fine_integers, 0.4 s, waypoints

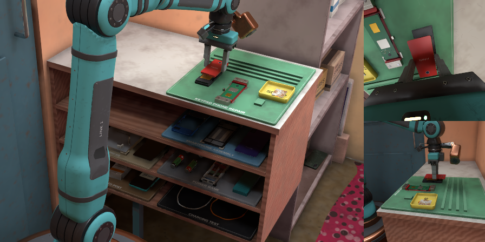R 675 -86 871, -2 4 -100, 1 100 4, 49. Camera -918 -761 1738, 76 37 -53, 46 -89 4
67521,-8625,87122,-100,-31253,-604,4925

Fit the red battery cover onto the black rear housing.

66059,-7737,86209,-99,-31223,-650,4339
